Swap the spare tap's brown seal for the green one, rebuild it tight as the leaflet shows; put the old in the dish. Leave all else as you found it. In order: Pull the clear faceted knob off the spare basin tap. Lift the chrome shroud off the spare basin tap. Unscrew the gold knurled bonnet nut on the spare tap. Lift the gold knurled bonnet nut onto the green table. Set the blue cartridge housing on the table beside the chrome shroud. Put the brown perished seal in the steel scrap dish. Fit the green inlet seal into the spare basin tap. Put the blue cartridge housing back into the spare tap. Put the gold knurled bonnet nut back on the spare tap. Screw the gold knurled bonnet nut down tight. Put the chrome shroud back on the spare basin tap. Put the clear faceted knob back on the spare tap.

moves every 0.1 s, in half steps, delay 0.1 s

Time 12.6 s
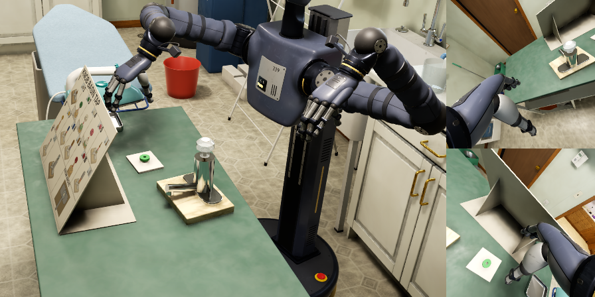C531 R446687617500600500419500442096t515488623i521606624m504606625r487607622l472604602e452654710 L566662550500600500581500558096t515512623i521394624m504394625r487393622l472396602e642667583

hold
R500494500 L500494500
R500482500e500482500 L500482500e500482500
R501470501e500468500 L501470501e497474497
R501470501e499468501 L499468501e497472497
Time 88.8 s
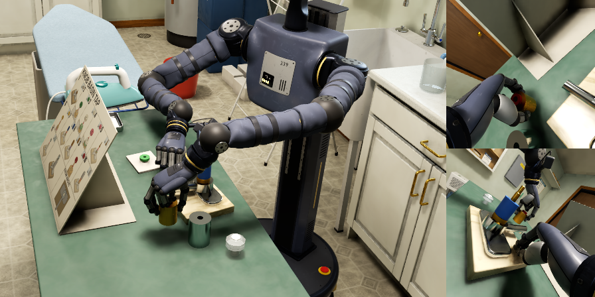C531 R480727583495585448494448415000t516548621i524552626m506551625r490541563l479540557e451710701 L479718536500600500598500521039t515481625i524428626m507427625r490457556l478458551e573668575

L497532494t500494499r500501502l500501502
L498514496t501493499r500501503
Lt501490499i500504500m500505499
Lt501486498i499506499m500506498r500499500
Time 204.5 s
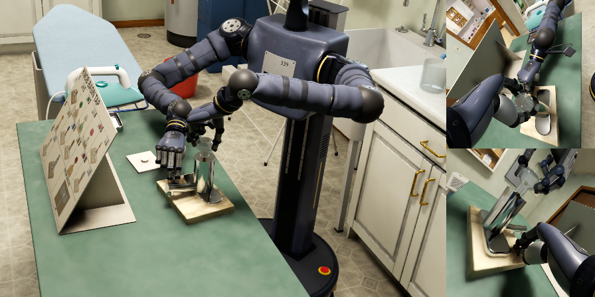C531 R480726583495585448494448415000t516548622i525553626m506551626r490542558l478542553e450710702 L499692575500600499589499453039t514483624i524429625m505430625r490457556l478459551e595657571

L498552493501502496500
hold
hold
L498538493t506455484i497522493m500521492r500499499
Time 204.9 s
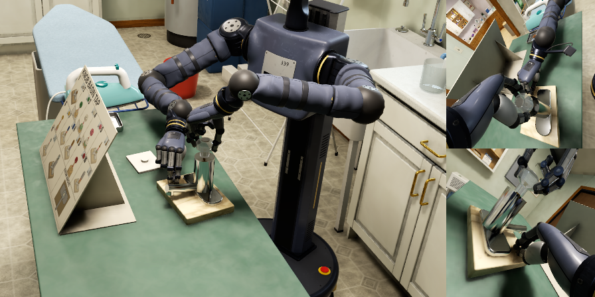C531 R480726583495585448494448415000t516548622i525553626m506552626r490542558l478542553e450710702 L499692576499600498588500453039t513484624i524430625m505430624r490458556l478459551e595657571

L498526493t505460488i498519495m500518494
L498514493t504464490i498518496m500517495
L498504493t504466491i498516496m500516495
L500498494t503469492m500515495
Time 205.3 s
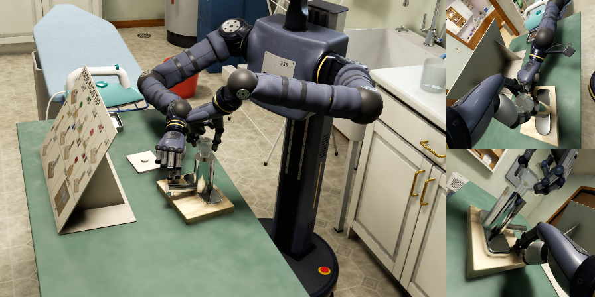C531 R480726583496585448494448415000t516548622i525553626m506551626r490542558l478542553e450710702 L499692575501600499588499453040t514484624i525429626m506430625r490457556l478458551e595657571

L500494494t503470493i497515496
Lt503471493m500514495
L498496496t503472494
Li498514496
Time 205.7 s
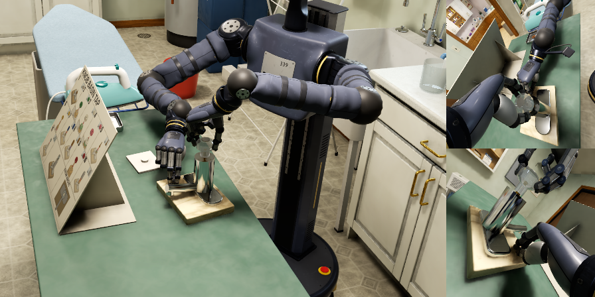C531 R480726583496585448494448415000t516548622i525553626m506551626r490542558l478542553e450710702 L499691575501600499588498453040t515485624i524429626m506430625r490457556l478458551e595657571

Lt502473494
R499528499t500500501i498495499m500494498 Lt501479496i499511498m500510497
R499520499t499489503i500505501m501505501r500499501l501499501 L498498496t500493499i500504499m500504499
R499510499t499470504i502521502m501519501r500500503l500500502 L498500496t500501500i500499500m500499500
R499498499t499456503i502535500m502538500r500500505l500499503 Lt500502500i499498500m500498500
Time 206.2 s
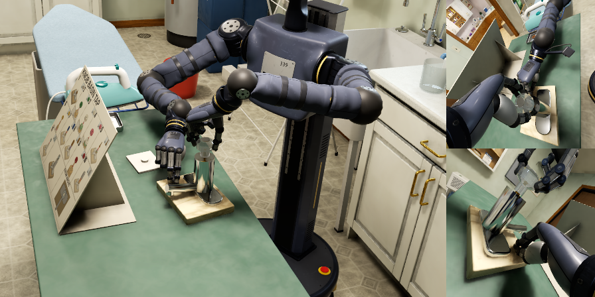C531 R479727583496586449494449414000t516548622i525555627m507553626r490542558l479541553e450710702 L499691575501600499588499453042t515485625i525429626m506429626r490457556l478458551e595657571

R499482499t499453502i499527499m500532499r500499504l500499503 Lt500503500i499497500m500497500
R497474506t499453499i497520497m499522498r500500502 Lt500504500i499496500m500496500
R495464509t499459496r500500502l500500502 L499500501t500508499i500487499m500488499r500502504l500501504
R489440517t500469494i499505499r500500502l500500502 L499498501t500514500i500481500m500481500l500501503
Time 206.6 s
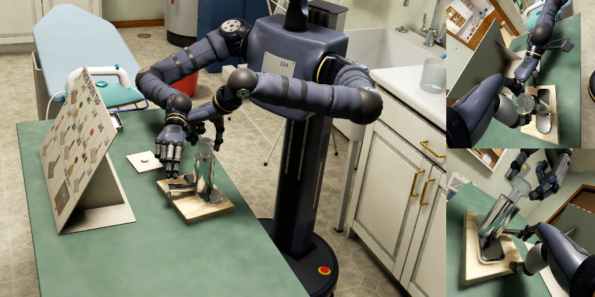C531 R479720584496587450493450414077t516498623i524589625m507590625r490541563l478540557e448705701 L499691575501600499588498453053t515490624i524422626m506423626r490457556l478459551e595657571

R488412533t502494499 L500490500t500516500i500479500m500479500r500502507l501502506
R491404557t502511502e467442535 L501476501t500511500i500487500r500500504l500500503e497482503
R491410574t501516504r500499501l501500501e466442551 L501460501r500500504l500500503
R491420580 L504448501l500500502
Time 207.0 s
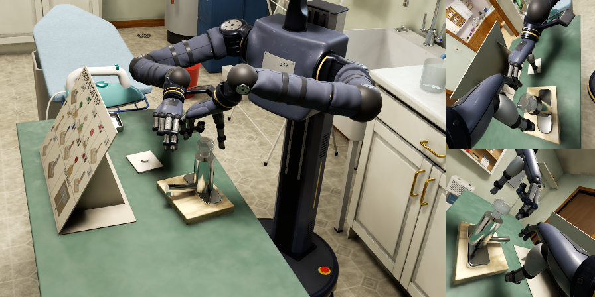C531 R477702593496586450493450414082t517494623i524591625m507591625r490541565l478540558e444697705 L499687574502600499588498453088t515505624i524402626m507403626r490459562l478460556e594655572

R493430575t498506501r500499501 L513442501r500500502
R495448558l500499501 L541448497r500500502
R498466537 L571458495l501500501
R502482516 L590468494r500501501
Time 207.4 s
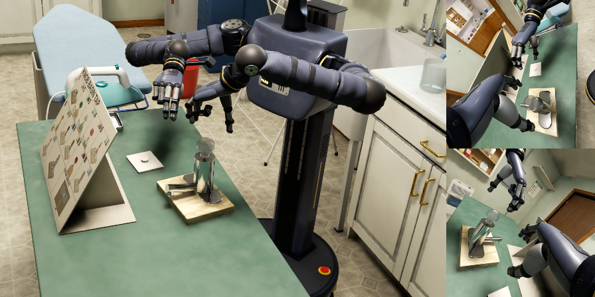C531 R475688608496586450493450414073t515503624i524591625m507591625r490540566l478539559e439687718 L507674574501600499588498453089t515505624i524402626m507402626r490459565l478460558e600650572

R502494504 L593476494r500501501l501500501e578498504
L573482495
L548490498
L521496501
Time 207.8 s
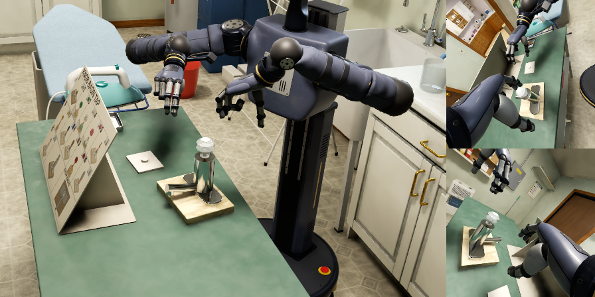C531 R476687608496587450493450414073t515503624i524591625m507591625r490540566l478539560e438687718 L524670573501600499588499453089t515505624i524402626m507402626r490460566l479460559e614651573

L506498500
hold
hold
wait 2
L500500503
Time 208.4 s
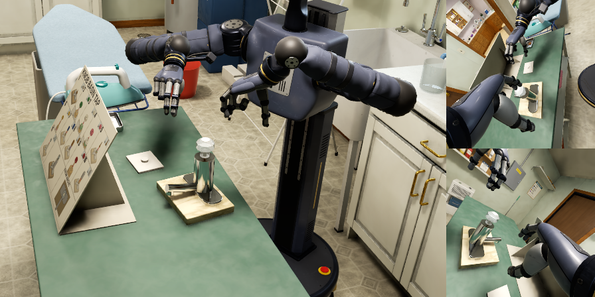C531 R475687608496587450493450414073t515503624i524591625m507591625r490540566l478539560e438687718 L525670573501600499588498453089t515505624i524402626m507402626r490460566l479460559e615651573

L502498504
hold
hold
hold
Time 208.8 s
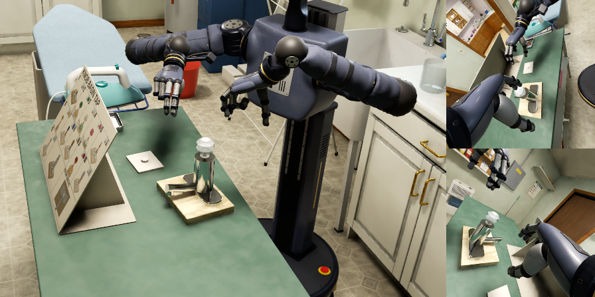C531 R476687608496587450493450414073t515503624i524591625m507591625r490540566l478539560e438687718 L525669574502600499588498453089t515505624i524402626m507402626r490460566l479460559e615651573

hold
hold
hold
hold
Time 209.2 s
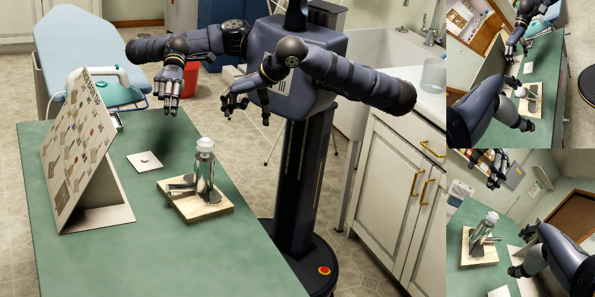C531 R475687608496587450493450414073t515503624i524591625m507591625r490540566l478539560e438687718 L525669573502600499588498453089t515505624i524402626m507402626r490460566l479460559e615651573

hold
hold
hold
hold
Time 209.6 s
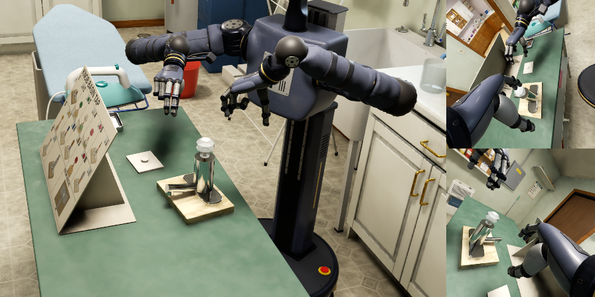C531 R476687608496587450493450414073t515503624i524591625m507591625r490540566l478539560e438687718 L525670573502600499588498453089t515505624i524402626m507402626r490460566l479460559e615651573

done
